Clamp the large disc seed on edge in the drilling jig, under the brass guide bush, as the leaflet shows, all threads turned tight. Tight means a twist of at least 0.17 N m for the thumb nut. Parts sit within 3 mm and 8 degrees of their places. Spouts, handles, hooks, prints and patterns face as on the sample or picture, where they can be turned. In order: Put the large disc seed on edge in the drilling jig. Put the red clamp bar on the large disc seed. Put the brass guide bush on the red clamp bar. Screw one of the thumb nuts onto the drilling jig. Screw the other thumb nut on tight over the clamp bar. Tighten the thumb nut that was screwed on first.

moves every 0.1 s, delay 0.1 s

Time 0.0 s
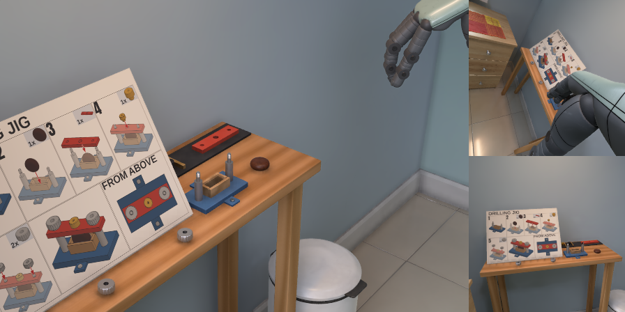C531 R581620513500600500400500495115t519487648i527625649m505626650r484626645e659633522

hold
B502500501
B509500505
B518500511
B527500517
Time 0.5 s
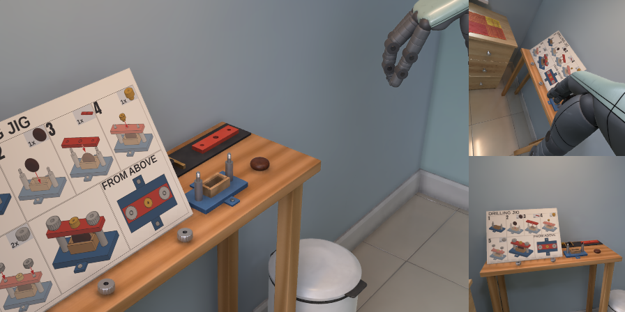C531 R578620510499600500400499494115t519487648i527625649m505626650r484626645e656633521

B535501521
B542501525
B548501528
R500500499 B553501531
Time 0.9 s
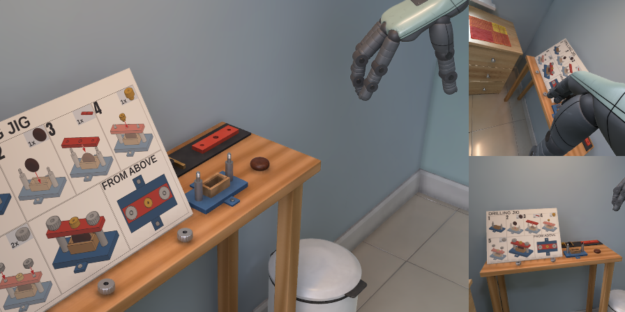C531 R561620497500600500401500486115t519487648i527625649m505626650r484626645e638633514

B556502534
B558502535
B560502535
B560502535
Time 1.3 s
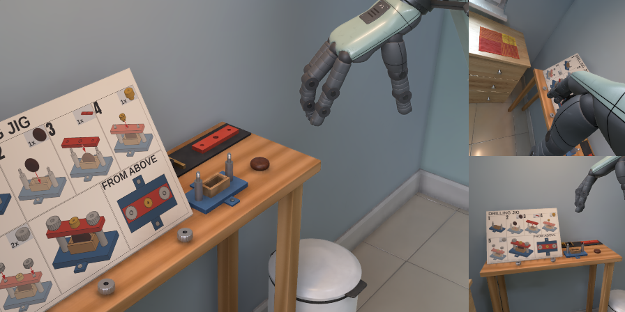C531 R542620480500600500403500477115t519487648i527625649m505626650r484626645e621633505

B559502535
B556502532
B552502530
B546501527
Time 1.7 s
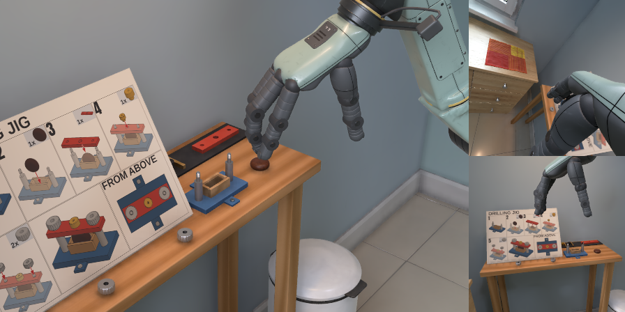C531 R522620457500600500406500467115t519487648i527625649m505626650r484626645e598633491

B540501522
B532501519
B524501515
R501499501 B516501509
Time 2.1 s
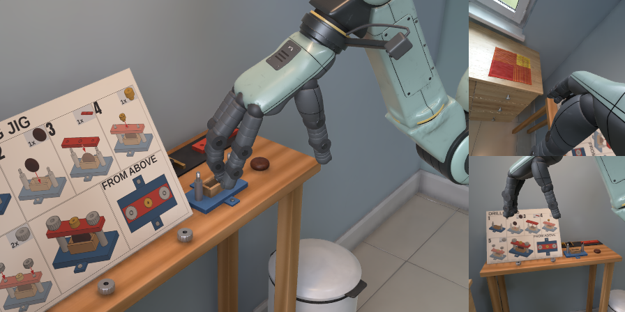C531 R510620441500600500408500460115t519487648i527625649m505626650r484626645e581633478

B508500503
hold
hold
hold
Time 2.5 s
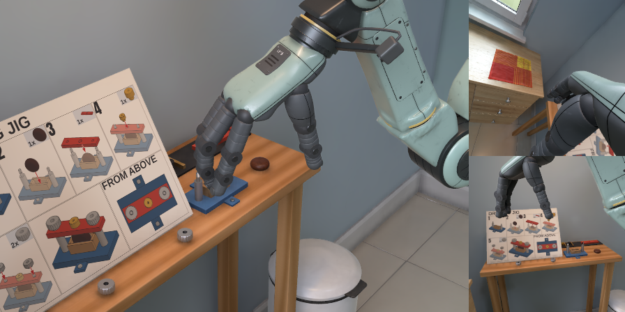C531 R509620440500600500408500460115t519487648i527625649m505626650r484626645e579633477

R500500500
hold
hold
hold
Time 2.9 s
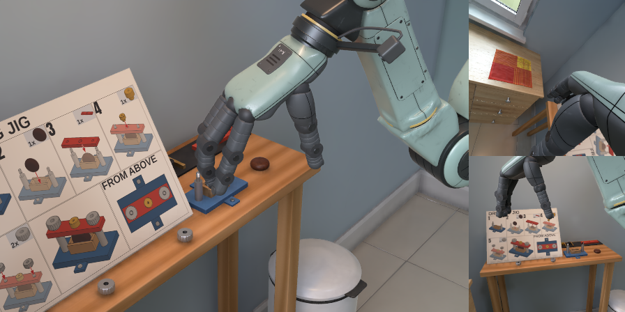C531 R509620440500600500408500460115t519487648i527625649m505626650r484626645e579633477

hold
Ri499500500m500496500
Ri497500500m500472496r500482501
Ri494500500m501440475r500449490
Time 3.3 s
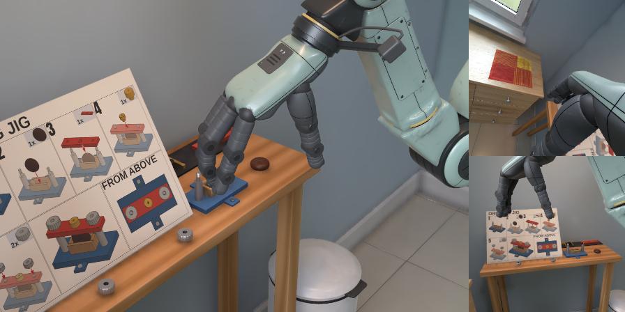C531 R509620440500600500409500460115t519487648i527625649m505622650r484625646e579633477

Ri494500499m502439453r502427457
Rm502462450r503445438
Rm502486470r502477448
hold
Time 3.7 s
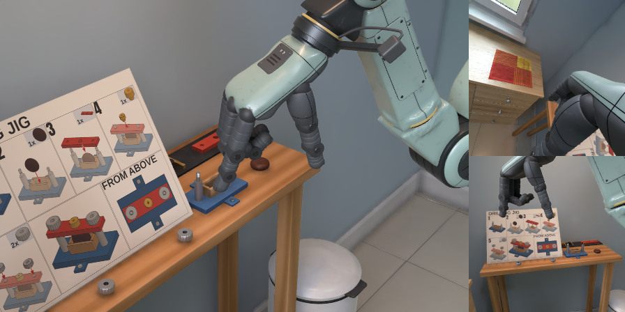C531 R509620440500600500409500460081t520487647i520620650m507554596r486548587e579633477

Rm500498494
R500500501t500501500i499500500
R495504508500502500500t500504501i499497500m500500496
R489508517500504500500t500507501i500494500
